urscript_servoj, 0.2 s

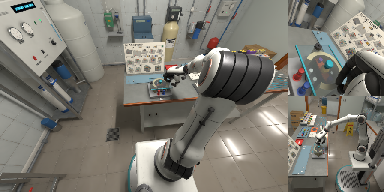R joints 30 13 109 34 59 -111, 594 -137 106, 6 4 -100, 81 58 7, 14, tips 25 42 155, 25 92 157, 9 62 105, -14 57 94, -30 55 85. Torso joints 460. Base. Camera 16 147 671, 63 -7 -77, -11 -99 0
servoj([0.5155, 0.2200, 1.8942, 0.5882, 1.0364, -1.9315])
rq_move(229)
set_thumb([0.025, 0.042, 0.155])
set_index([0.025, 0.092, 0.157])
set_middle([0.009, 0.062, 0.105])
set_ring([-0.014, 0.057, 0.094])
set_little([-0.030, 0.055, 0.085])
set_torso([0.460])
set_base([0.000, 0.000, 0.0000])

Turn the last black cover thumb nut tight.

servoj([0.5352, 0.2786, 1.8141, 0.5554, 1.0727, -1.9295])
set_thumb([0.025, 0.041, 0.154])
set_index([0.024, 0.091, 0.156])
set_little([-0.030, 0.056, 0.084])
set_base([0.000, 0.000, 0.0007])
